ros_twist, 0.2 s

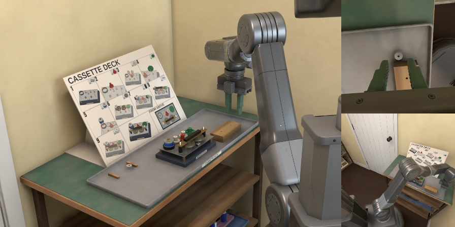R 633 35 863, 0 0 -100, -67 -75 0, 31. Base. Camera -882 353 1531, 91 -6 -40, -8 -100 -4

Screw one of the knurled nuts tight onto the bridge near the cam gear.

twist: {linear: {x: -0.005, y: 0.001, z: -0.085}, angular: {x: 0.00, y: 0.00, z: 0.00}}
gripper: {position: 0.031}
cmd_vel: {linear: {x: 0.000, y: 0.000}, angular: {z: 0.00}}
